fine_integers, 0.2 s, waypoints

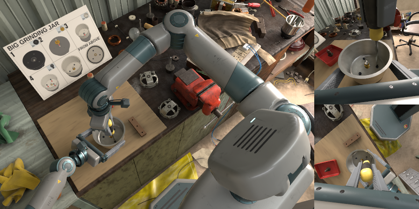R 509 82 203, 0 0 -100, -65 76 0, 32. L 540 77 69, 15 -85 -50, -99 -17 0, 121. Base. Camera 109 201 1080, 35 -33 -88, -68 -73 0
50856,8197,20301,10925,-29453,-58,3159,54038,7687,6932,17398,-14627,10077,12132,0,0,0

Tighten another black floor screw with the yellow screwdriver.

50802,8159,20054,878,-31403,-40,5,54104,7653,6968,17461,-14586,10075,11199,31,-18,-9
